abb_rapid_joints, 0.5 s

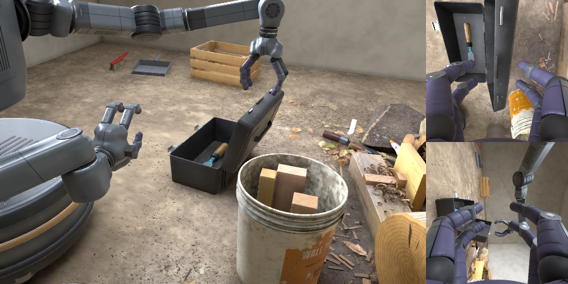R joints 30 50 -52 123 136 -42 -79, 422 121 397, -18 98 0, 0 0 100, 52, tips 22 -36 176, 22 35 176, -22 35 176, -22 -36 176. L joints 68 56 -42 47 -119 102 -25, 687 597 381, -1 0 -100, 99 -14 0, 85, tips 22 52 176, 22 -52 175, -22 -52 176, -22 51 175. Torso joints 20. Camera 871 -640 814, -24 85 -47, 95 30 4
T_ROB_R: MoveAbsJ [30.2,49.9,-51.8,123.3,135.8,-42.5,-78.6], vmax, fine, tool0;
T_ROB_R: g_MoveTo 51.8;
T_ROB_R: Set_thumb [22.3,-35.8,175.8];
T_ROB_R: Set_index [22.1,35.2,175.7];
T_ROB_R: Set_middle [-22.1,35.3,175.8];
T_ROB_R: Set_ring [-22.1,-36.0,175.9];
T_ROB_L: MoveAbsJ [68.3,56.0,-42.5,47.1,-119.1,102.4,-25.1], vmax, fine, tool0;
T_ROB_L: g_MoveTo 85.3;
T_ROB_L: Set_thumb [21.8,52.2,175.7];
T_ROB_L: Set_index [22.1,-52.3,175.4];
T_ROB_L: Set_middle [-22.1,-51.8,175.9];
T_ROB_L: Set_ring [-22.1,51.4,175.4];
Set_torso [20.3];

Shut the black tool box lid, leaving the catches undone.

T_ROB_R: Set_thumb [22.3,-36.0,175.9];
T_ROB_R: Set_index [22.1,34.7,175.6];
T_ROB_R: Set_middle [-22.1,35.2,175.7];
T_ROB_R: Set_ring [-22.1,-35.7,175.8];
T_ROB_L: MoveAbsJ [70.9,52.1,-43.7,42.3,-121.5,100.9,-25.7], vmax, fine, tool0;
T_ROB_L: g_MoveTo 85.6;
T_ROB_L: Set_thumb [21.8,52.4,175.8];
T_ROB_L: Set_index [22.1,-52.6,175.4];
T_ROB_L: Set_middle [-22.1,-52.1,175.9];
T_ROB_L: Set_ring [-22.1,51.8,175.4];
